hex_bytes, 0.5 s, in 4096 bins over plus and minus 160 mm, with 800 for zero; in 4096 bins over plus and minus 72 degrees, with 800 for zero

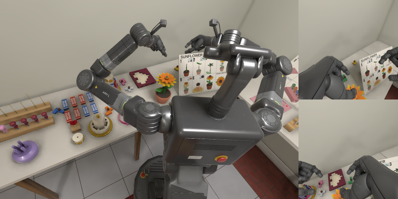R 240 457 747, -70 71 10, 16 2 99, 24, tips 15 20 125, 15 74 125, 6 44 74, -10 40 66, -21 39 59. L 123 484 747, 65 76 2, 6 -2 -100, 24, tips 15 -20 125, 15 -74 126, 6 -44 74, -10 -40 66, -21 -39 59. Base. Camera 886, 7 76 64, 100 -8 0

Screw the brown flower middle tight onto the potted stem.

8097DD7FB7FE8047FEBEF8008008008008008008008008008008008008008008008078217F48027FD802C0980080080080080080080080080080080080080080080073F90A975
